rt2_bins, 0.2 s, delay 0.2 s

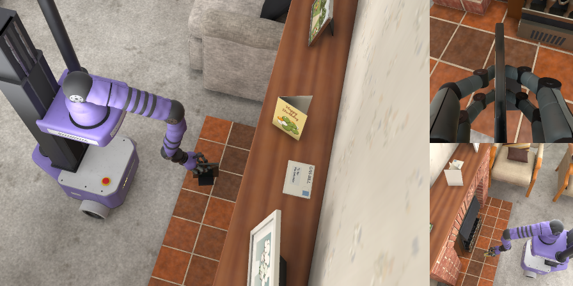R 503 122 235, 63 22 -74, 33 -94 0, 3, tips 19 -10 146, 18 9 145, -18 8 146, -18 -11 145. Camera 799 -803 2273, -12 46 -88, 96 27 1

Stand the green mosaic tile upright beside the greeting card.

0 128 128 144 128 128 128 255 128 128 128 128 128 128 128 128 128 128 128 128
